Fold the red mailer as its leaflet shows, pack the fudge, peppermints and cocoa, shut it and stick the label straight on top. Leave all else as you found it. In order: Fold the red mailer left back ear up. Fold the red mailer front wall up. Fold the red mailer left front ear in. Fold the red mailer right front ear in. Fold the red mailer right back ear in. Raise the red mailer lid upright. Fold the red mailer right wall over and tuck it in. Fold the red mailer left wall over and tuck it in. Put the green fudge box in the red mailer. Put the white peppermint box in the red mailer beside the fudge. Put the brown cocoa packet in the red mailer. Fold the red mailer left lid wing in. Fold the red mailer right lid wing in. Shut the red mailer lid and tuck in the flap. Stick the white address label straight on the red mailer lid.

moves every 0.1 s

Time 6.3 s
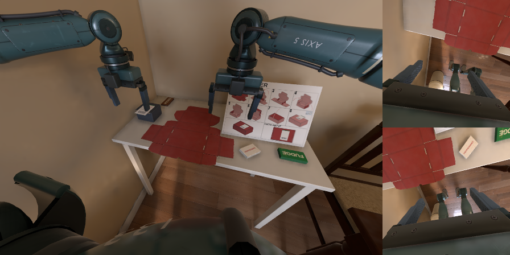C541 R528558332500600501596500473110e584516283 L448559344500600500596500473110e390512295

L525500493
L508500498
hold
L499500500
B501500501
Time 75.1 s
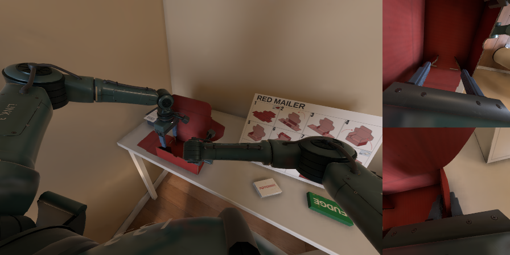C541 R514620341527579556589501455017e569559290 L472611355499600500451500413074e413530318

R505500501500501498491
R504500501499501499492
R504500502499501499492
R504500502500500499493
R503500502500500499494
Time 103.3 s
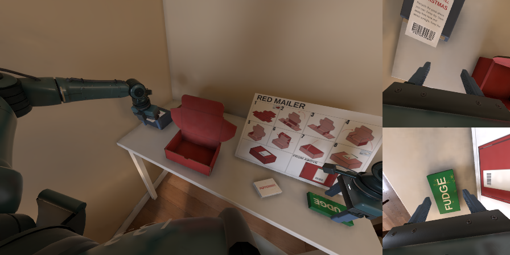C541 R617622287500600500549500587077e632542217 L450603373508598519594499465074e397530308

R500515500
R501509500
R500503500
hold
R499500500500500500497
R500500500500500500497
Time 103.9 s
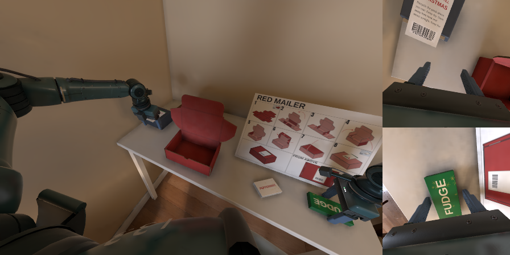C541 R617626287500600501549499587077e632543219 L450603373508598519594499465074e397530308

R500500500500500500497
hold
R500500500500500500497
hold
R500500500500500500497
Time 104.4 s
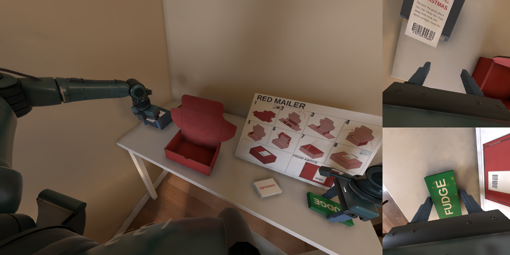C541 R617626287500600501549499587068e632543219 L450603373508598519594499465074e397530308

hold
R500500500500500500497
hold
R500500500500500500497
hold
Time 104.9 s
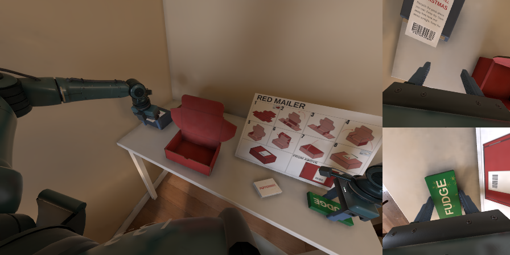C541 R617626287500600501549499587059e632543219 L450603373508598519594499465074e397530308

R500500500500500500497
hold
R500500500500500500497
hold
R500500500500500500497
R500500500500500500497
R500500500500500500497
R500500500500500500497
R500500500500500500497
R500498500500500500497
R500490500500500500497
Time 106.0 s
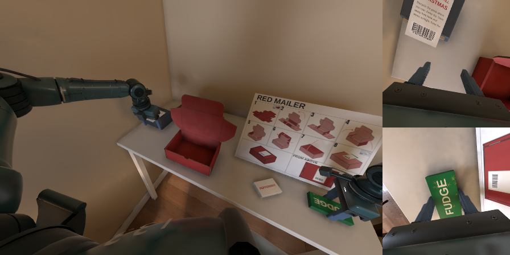C541 R617625287500600500549500587056e632543218 L450603373508598519594499465074e397530308

R499480500500500500497
R496470502500499500497
R490465505500499500497
R473471513500499500497
R457481521500499500497
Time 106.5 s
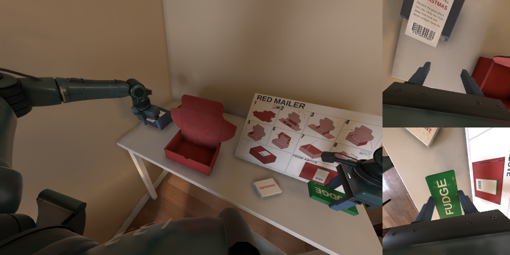C541 R609610291500600501548499588056e632540219 L450603373508598519594499465074e397530308

R449489525499499500497e495493543
R447492525499499500497e492491547
R446493525500498501497
R446494525500498501497
R447494525500499500497
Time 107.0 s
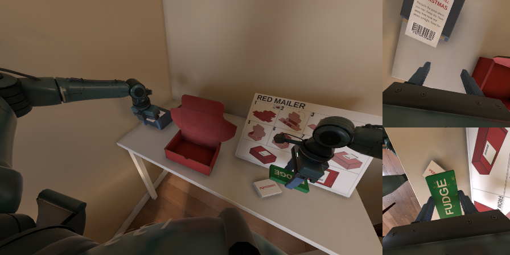C541 R582606304500600500545500589056e626537245 L450603373508598519594499465074e397530308

R448493525500499500497
R447493525501498500497e472495546
R446494525501498501497e466495546
R447496525500499501497e463498543
R448498525500499500497e460500540
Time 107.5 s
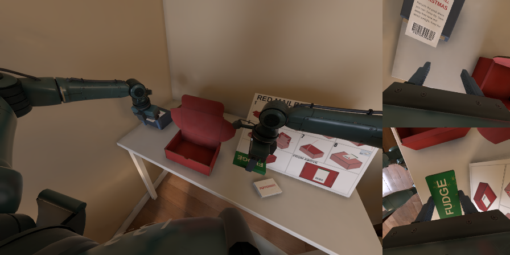C541 R550603319500600500543500590056e610536270 L450603373508598519594499465074e397530308

R449499525501498500497e458502536
R449500525501498500497e457503531
R449501525e454504528
R449501525500499501500e451506525
R451501524500498501500e451504520
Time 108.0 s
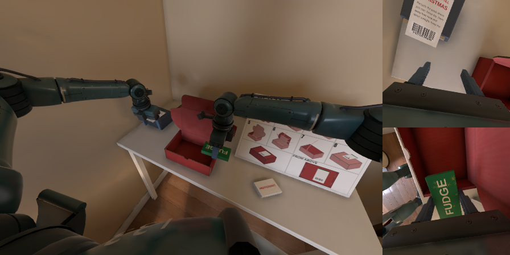C541 R521604333500600499540501591056e584538288 L450603373508598519594499465074e397530308

R456502522
R467501517501499500500
R480500511
R491500505
R498500502
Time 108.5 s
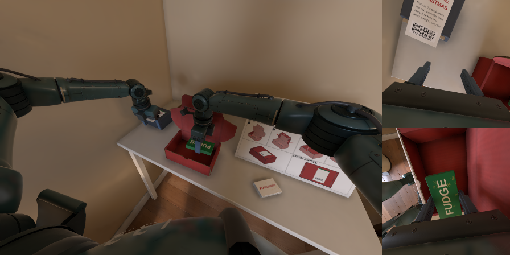C541 R508604339500600500539500592056e566540293 L450603373508598519594499465074e397530308

hold
hold
hold
hold
R496508501
R490517503500501500500
